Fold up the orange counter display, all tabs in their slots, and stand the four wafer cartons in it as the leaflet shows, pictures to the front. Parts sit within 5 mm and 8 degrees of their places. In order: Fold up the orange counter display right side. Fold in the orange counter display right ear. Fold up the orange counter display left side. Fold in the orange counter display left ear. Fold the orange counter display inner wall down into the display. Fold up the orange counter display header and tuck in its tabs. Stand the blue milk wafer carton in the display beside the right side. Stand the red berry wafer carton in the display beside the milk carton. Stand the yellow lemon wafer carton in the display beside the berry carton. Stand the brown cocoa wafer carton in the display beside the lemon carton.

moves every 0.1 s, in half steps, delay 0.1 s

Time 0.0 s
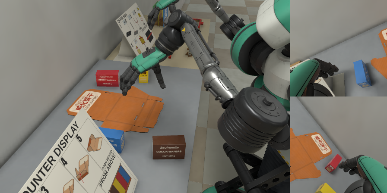C534 R522593530500600500401500490096t515488623i521606624m504606625r487607622l472604602e605602549 L499605421501600500599499511096t515512623i521394624m504394625r487393622l472396602e548576343

hold
Lm500502500
Li498500500m500519499r500511501l500502501
Li496500500m500544486r500542494l502524507
Li495500500m501554462r502563467l506554496
Lm502539457r503548448l507560468
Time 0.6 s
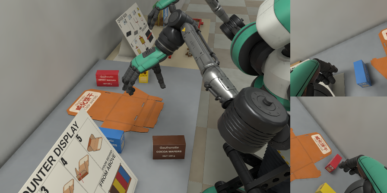C534 R522593530500600500401500490096t515488623i521606624m504606625r487607622l472604602e605602549 L499605421501600500599499511085t515512623i518394624m504430616r487426619l473413608e548576343

Li498500500m501515470l504536455
Lm501503489l501509467
Lm501501494l500499488
Lm500500496r500500495l501500495
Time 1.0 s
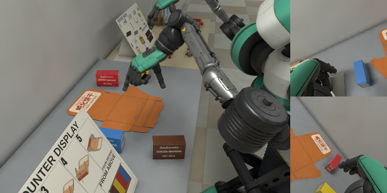C534 R522593530500600500401500490096t515488623i521606624m504606625r487607622l472604602e605602549 L499605421501600500599499511072t515512623i515395624m506456578r490460570l478462564e548576343

Rm500498500 Lm500500497l501499496
Ri498500500m500481499r500489501l500498501 Lr500500498l501500498
Ri496500500m500456485r500458494l502476507 Lr500500499l500499499
Ri495500500m502446462r502437467l506446496
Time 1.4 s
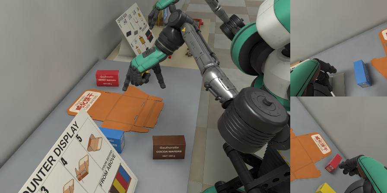C534 R522593530500600500401500490096t515488623i520606624m504592625r487598623l472602604e605602549 L499605421501600500599499511072t515512623i515394624m506456575r490460567l479461560e548576343

Rm502461457r503452448l507440467
Ri498500500m502485471l505464455
Rm501496488l501491467
Rm500499494l500501486
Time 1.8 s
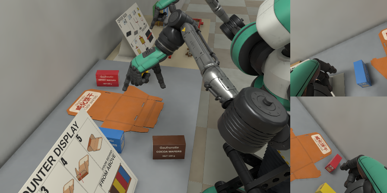C534 R522593530500600500401500490071t515488623i515605624m506544579r490540572l479537569e605602549 L499605421501600500599499511072t515512623i515394624m506456575r490460566l479461560e548576343

Rm500500496r500500498l500501496
Rr500501496l500501497 E510499
E535498
Rr500500498 E569496
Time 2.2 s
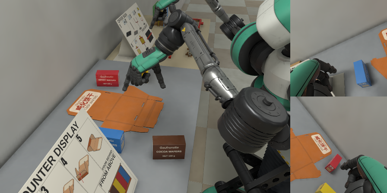C534 R522593530500600500401500490072t515488623i515606624m506544575r490540568l478539560e605602549 L499605421501600500599499511072t515512623i515394624m506456575r490460566l479461560e548576343

E597495
E608494
E599495
E570496
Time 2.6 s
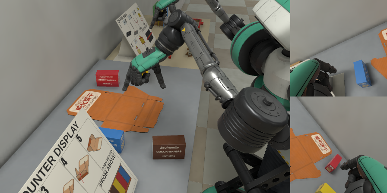C534 R522593530500600500401500490072t515488623i515606624m506544575r490540567l478539560e605602549 L499605421501600500599499511072t515512623i515394624m506456575r490460566l479461560e548576343

hold
hold
hold
hold
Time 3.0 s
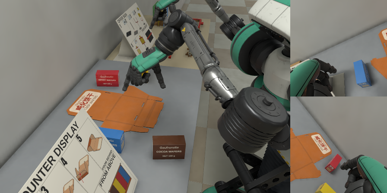C534 R522593530500600500401500490072t515488623i515606624m506544575r490540567l478539560e605602549 L499605421501600500599499511072t515512623i515394624m506456575r490460566l479461560e548576343

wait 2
R500496500t500501500i500499500 L500496500t500499500i500501500
R500494500t500506502i500494502 L500494500t500494502i500506502
Rt500511501i500489501 Lt500489501i500511501
Rt500514500i500485498 Lt500486500i500515498
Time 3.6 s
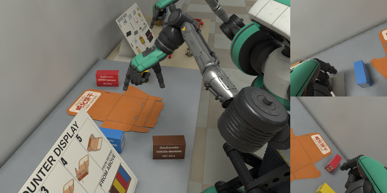C534 R522593530500600500401500490066t515491624i515602625m506544575r490540567l478539560e604602549 L499604421501600500599499511066t515509624i515398625m506456575r490460566l479461560e548575343

Rt500511497i500489495 Lt500489497i500511495
Rt500509493i500490488 Lt500491493i500510488
Rt500511486i500489485 Lt500489486i501511485
Rt501510486i500496493 Lt501490486i500504493 B501495492
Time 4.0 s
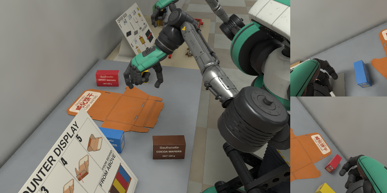C534 R522593530500600500401500490040t516508619i515582616m506544575r490540567l478539560e604602549 L499604421501600500599499511040t516492619i515417616m506456575r490460566l479461560e548575343

Rt500504492i501497495 Lt500496492i500503495 B502487477
Rt499501498i500499499 Lt499499498i499501499 B503477460
Rt500506500i501493498m500500498r500500498l501500498 Lt500494500i501507498m500500498r500499498l500500498 B504469446
Rt500501500i499500500m500500499r500500499l501500500 Lt500499500i500500499m500500499r500499500l500501500 B504463436
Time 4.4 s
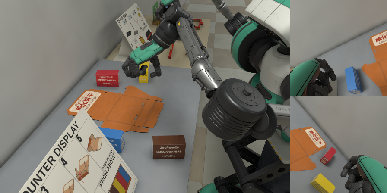C534 R529592544501600501400501498030t516515609i516577609m506544575r490540566l478539559e611602555 L498604437501600500600499502030t515485609i516422609m506456575r490460566l479461560e542575353

Rt501506498i501495498m500500498r500500498l500500499 Lt501494498i501505498m500500498r500500499l500500499 B504461431
Rt500498498i500502499m500500501r500500501l500500501 Lt500502498i500498499m500500501r500500501l500500501 B504462432
R504496496 Li500498500 B504465438
B504471448
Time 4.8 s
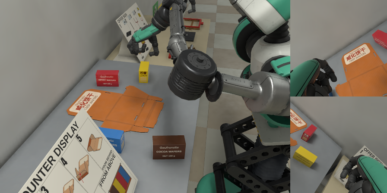C534 R552593577500600500402501517026t516518607i516575608m506544574r490540566l479539559e633602571 L500604478501600499599499483026t516482607i516425607m506456574r490460565l479461559e528575386

B503479463
Ri500501500 B502489480
hold
hold
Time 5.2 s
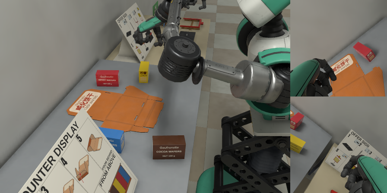C534 R565593591500600499404500526029t516516607i516577608m506544574r490540566l479539559e648602578 L504604497501600499597499474029t516484607i516423608m506456574r490459566l479461560e522575406

L499498494
hold
hold
hold
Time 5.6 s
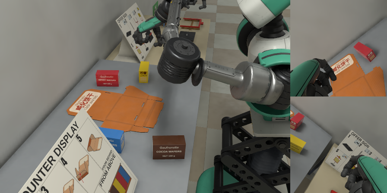C534 R565593590500600500404500526029t516516607i516577608m506544574r490540566l479539559e648602578 L504604496501600500597499474029t516484607i516423608m506456574r490459566l479461560e522575406

hold
hold
R498500498
R492506500500498500500
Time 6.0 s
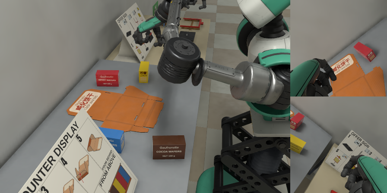C534 R564592590500600500404500526029t516516607i516577608m506544574r490540566l479539559e648602578 L504604496501600500597499474029t516484607i516423608m506456574r490459566l479461560e522575406

R481516498500494500500
R468526494502490502500
R457536488502488502500e486508503
R448546484502484502500e485510505
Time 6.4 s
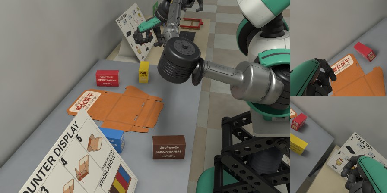C534 R560597589500600501402500521029t516516607i516577608m506544574r490540566l479539559e647602578 L504604496501600500597499474029t516484607i516423608m506456574r490459566l479461560e522575406

R441554481503480504500e482508503
R438566475503478504500e484510503
R437570467505476503500e484510503
R438580461505476503500e482512503
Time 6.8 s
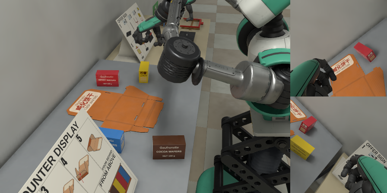C534 R547609585499600503400499507029t516516607i516577608m506544574r490540566l479539559e644604579 L504604496501600500597499474029t516484607i516423608m506456574r490459566l479461560e522575406

R438580455503476506500e484510503
R446584451501474506500e488508502
R454582450501474506500e488508502
R462580448501476506500e490508502
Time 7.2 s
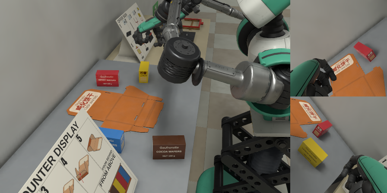C534 R535626576496600505401497488029t516516607i516577608m506544574r490540566l479539559e640605580 L504604496501600500597499474029t516484607i516423608m506456574r490459566l479461560e522575406

R468576449502478508500e492508502
R475566454501480506500e494510501
R484560458499482506500e492510500
R489546463499486506500e496508499
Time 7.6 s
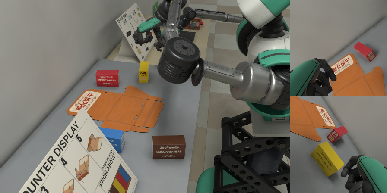C534 R528641566492600505404494473029t516516607i516577608m506544574r490540566l479539559e637606581 L504604496501600500597499474029t516484607i516423608m506456574r490459566l479461560e522576406

R494540471499490504500e496510499
R496526480498492502500
R498516488
hold
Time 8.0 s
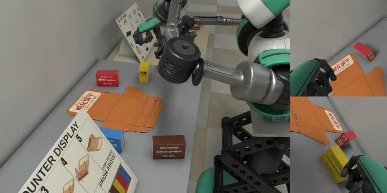C534 R527649560490599503406492466029t516516607i516577608m506544574r490540566l479539559e637607581 L504604496501600500597499474029t516484607i516423608m506456574r490459566l479461560e522575406

hold
R502500500
hold
R499500496 L498502498500502500500
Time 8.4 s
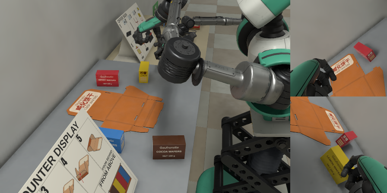C534 R527649560490599503406492466029t516516607i516577608m506544574r490540566l479539559e636606581 L504604496501600500597499474029t516484607i516423608m506456574r490459566l479461560e522575406

R496502480 L489514496502508502500
R492506457 L478532490503516504500
R484512426502500502500 L458558482505528507500
R474516409e423352503 L443576476508538509500
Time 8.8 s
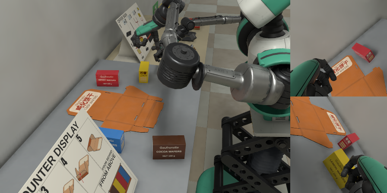C534 R525650554490599503406491466029t516516607i516577608m506544574r490540566l479539559e635602582 L501608495499600501594501466029t516484607i516423608m506456574r490459566l479461560e521578403

R459520404e389348487 L431592470510546510500
R440522412 L427600469511550512500
R417520437498500500500 L423604470511552512500e514566426
R394518466 L425604472511552512500e517560440
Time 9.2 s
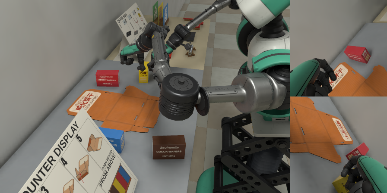C534 R515654536490599505406492466029t516516607i516577608m506544574r490540566l479539559e614574580 L486628490493599509577511438029t516484607i516423608m506456574r490459566l479461560e521592388

R377516485 L423602472512550512500e516556456
R373516496 L425604470512550512500
R382520500 L434598472510544510500
R402526500 L447588478508534509500
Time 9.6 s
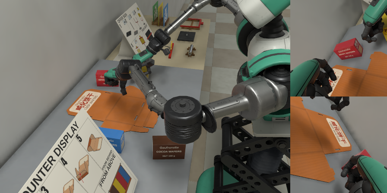C534 R491658533490599505406492466029t516516607i516577608m506544574r490540566l479539559e587568569 L471649485491598519549521416029t516484607i516423608m506456574r490459566l479461560e524603379

R438528504 L465566488505522507500
R466522504 L482544493505512505500
R487510505 L496520499
R494502503 L500506500
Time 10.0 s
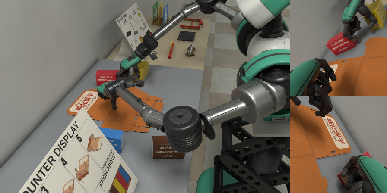C534 R479664534490599504406492466029t516516607i516577608m506544574r490540566l479539559e576575564 L464662483491597524536526410029t516484607i516423608m506456574r490459566l479461560e525612380

hold
hold
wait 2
R502498502
hold
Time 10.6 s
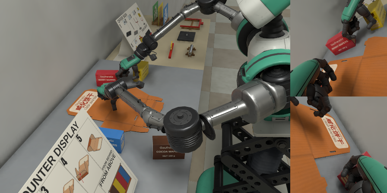C534 R479664534489599504406491466029t516516607i516577608m506544574r490540566l479539559e575575564 L464662483490596525536526410029t516484607i516423608m506456574r490459566l479461560e525613381

R500498502
hold
hold
R500496500
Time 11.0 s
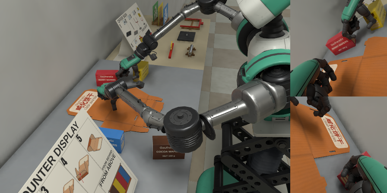C534 R479664534489599504406491466029t516516607i516577608m506544574r490540566l479539559e575575564 L464662483490596525536526410029t516484607i516423608m506456574r490459566l479461560e525613381

R500484500
R500466500
R502438500
R502416500
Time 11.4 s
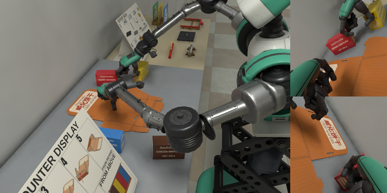C534 R479659534489599504406491466029t516516607i516577608m506544574r490540566l479539559e576574564 L464662483490596525536526410029t516484607i516423608m506456574r490459566l479461560e525613381

R502406500
R502410500
R500428498
R500452500
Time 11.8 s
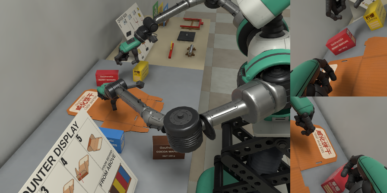C534 R479641534489599504406491467029t516516607i516577608m506544574r490540566l479539559e582569566 L464662483490596525536526410029t516484607i516423608m506456574r490459566l479461560e525613381

R500476500
hold
hold
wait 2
R500500498
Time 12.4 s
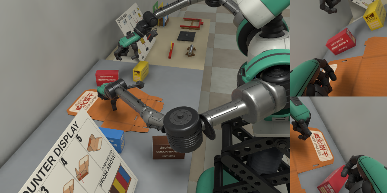C534 R479636534489599504406491466029t516516607i516577608m506544574r490540566l479539559e583568567 L464662483490596525536526410029t516484607i516423608m506456574r490459566l479461560e525613381

hold
R502500498
hold
hold
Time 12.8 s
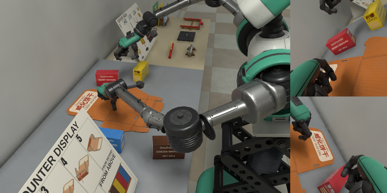C534 R479636534489599504406491466029t516516607i516577608m506544574r490540566l479539559e583568566 L464662483490596525536526410029t516484607i516423608m506456574r490459566l479461560e525613381

hold
R500498502
R502494512
R507488527502504502500
R515482548507506503500
R523474567511508502500e537482513
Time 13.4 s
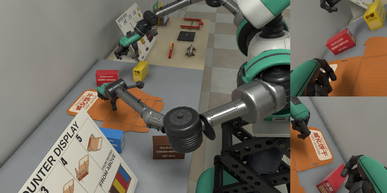C534 R479635537489599505406491467029t516516607i516577608m506544574r490540566l479539559e585567567 L464662483490596525536526410029t516484607i516423608m506456574r490459566l479461560e525613381

R530468584510512500500e545478514
R539462594510514500500
R551464604510516500500
R560462609510518500500e576494524
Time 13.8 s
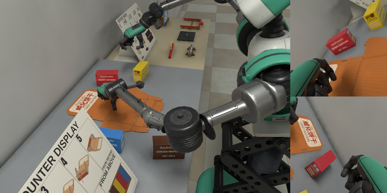C534 R486629553489599513404492474029t516516607i516577608m506544574r490540566l479539559e595564571 L464662483490596525536526410029t516484607i516423608m506456574r490459566l479461560e525613381

R569466607510520498500e578498522
R577472601507518497500e581508521
R583482590503518495500e583520521
R581494574499516496500e581536521
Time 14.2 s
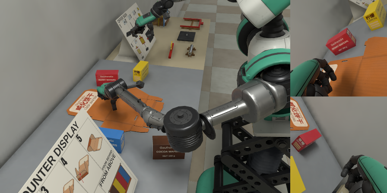C534 R500622575491598520401494487029t516516607i516577608m506544574r490540566l479539559e611565576 L464662483490596525536526410029t516484607i516423608m506456574r490459566l479461560e525613381

R578504554495512497500e575548520
R570514535493508497500e564556516
R558520515491504498500e551560513
R543528492489498496500e535570512 L500500500
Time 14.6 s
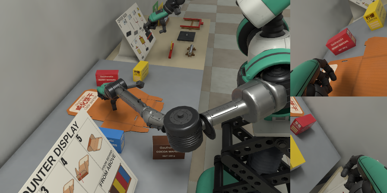C534 R516623587494598518400494496029t516516607i516577608m506544574r490540566l479539559e628575580 L464662483490596525536526410029t516484607i516423608m506456574r490459566l479461560e525613381

R527526472489494496500e522574510
R516526456489488498500e505572505
R504522444490484500500e499568504
R495516434492482502500e486564503 Le498504500
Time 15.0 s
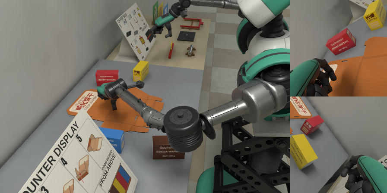C534 R522628582494599510400495492029t516516607i516577608m506544574r490540566l479539559e633591582 L464662483490596524536526410029t516484607i516423608m506456574r490459566l479461560e525613381

R490512429494482501500e474562501
R484496428496480503500e471552499 L498494500500500500500
R486500429498480500500e465544499
R486494436500480502500e467534498
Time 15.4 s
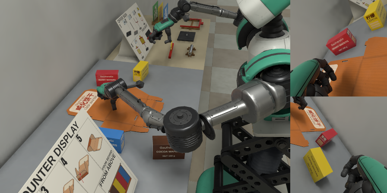C534 R520631568492600504402493479029t516516607i516577608m506544574r490540566l479539559e629603582 L464662483490596524536526410029t516484607i516423608m506456574r490459566l479461560e525613381

R487492445500482502500e469526498
R489492453500486502500e473520497
R491492465500490502500
R496494478500494502500
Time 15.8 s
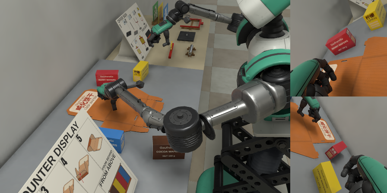C534 R517630556491599504406492467029t516516607i516577608m506544574r490540566l479539559e622609582 L464662483491597524536526410029t516484607i516423608m506456574r490459566l479461560e525613381

R500498492 L502500500
hold
hold
R486502492
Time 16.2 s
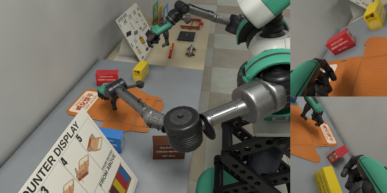C534 R516629553490599504407492465029t516516607i516577608m506544574r490540566l479539559e620610582 L464662483491597524536526410029t516484607i516423608m506456574r490459566l479461560e525613381

R471508485
R448514473
R432520464
R418524457
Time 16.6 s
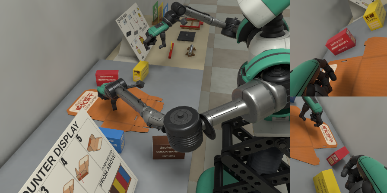C534 R511631550490599503407492465029t516516607i516577608m506544574r490540566l479539559e612615580 L465662483490597524536526410029t516484607i516423608m506456574r490459566l479461560e525613381

R411526452500500502500
R409526450
R410528454
R423536460
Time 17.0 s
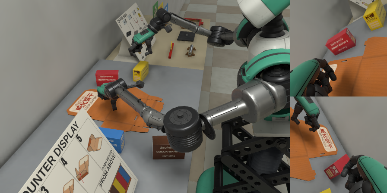C534 R493636541490599503407492464029t516516607i516577608m506544574r490540566l479539559e593623572 L464662483490597524536526410029t516484607i516423608m506456574r490459566l479461560e525613381

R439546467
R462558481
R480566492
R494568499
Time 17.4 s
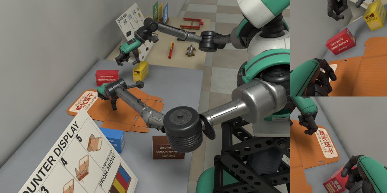C534 R479645534490599504407492464029t516516607i516577608m506544574r490540566l479539559e582626564 L464662483491597524536526410029t516484607i516423608m506456574r490459566l479461560e525613381

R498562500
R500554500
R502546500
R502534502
